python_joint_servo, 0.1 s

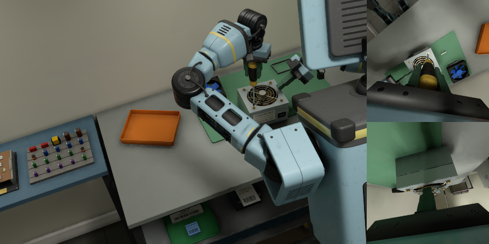R joints 83 24 -63 83 96 -59 -45, 553 21 122, 2 79 -61, -100 3 1, 0. L joints 127 34 -88 96 -77 98 -158, 497 153 273, 0 -1 -100, 66 75 0, 31. Torso joints 440. Base. Camera -572 575 1235, 69 -10 -71, -26 -96 -13
right.servo_j([1.454, 0.421, -1.102, 1.456, 1.682, -1.025, -0.781])
right.gripper.move(0.000)
left.servo_j([2.217, 0.593, -1.535, 1.683, -1.341, 1.713, -2.751])
left.gripper.move(0.031)
torso.move(0.440)
base.move(0.000, 0.000, 0.000)

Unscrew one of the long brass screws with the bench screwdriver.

right.servo_j([1.436, 0.419, -1.104, 1.448, 1.676, -1.015, -0.800])
left.servo_j([2.205, 0.597, -1.540, 1.694, -1.352, 1.702, -2.748])
left.gripper.move(0.000)
